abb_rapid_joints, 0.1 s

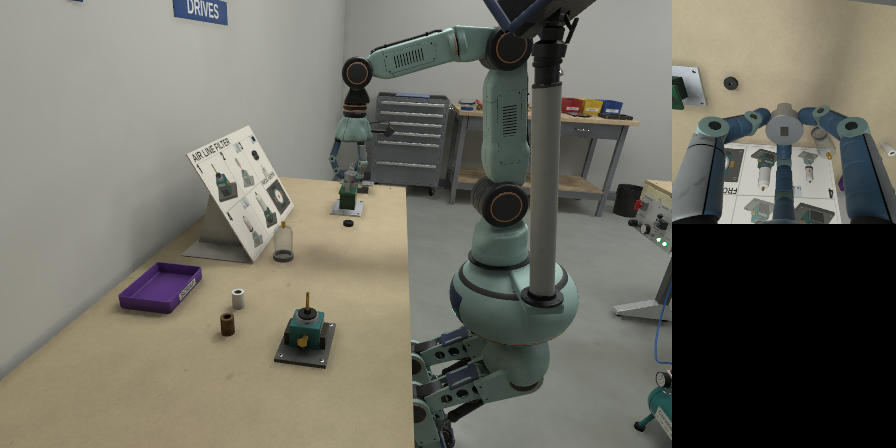R joints -7 -9 105 -1 73 -57, 354 44 200, -1 1 -100, 42 91 0, 34, tips 0 -25 147, 22 13 146, -21 13 147. Torso joints 152. Base. Camera 258 1101 497, 11 -92 -38, -99 -14 4
MoveAbsJ [-7.4,-8.7,105.2,-1.1,72.6,-57.4], vmax, fine, tool0;
g_MoveTo 34.4;
Set_thumb [0.0,-24.9,146.6];
Set_index [22.3,13.0,146.4];
Set_middle [-21.4,12.6,146.8];
Set_torso [152.0];
Set_base [0.0,0.0,0.0];

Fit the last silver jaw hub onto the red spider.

MoveAbsJ [1.7,-8.5,104.0,0.2,73.6,-65.7], vmax, fine, tool0;
g_MoveTo 19.9;
Set_thumb [0.0,-13.7,142.8];
Set_index [8.1,5.3,140.6];
Set_middle [-6.7,3.8,140.1];
Set_base [0.1,0.1,0.0];
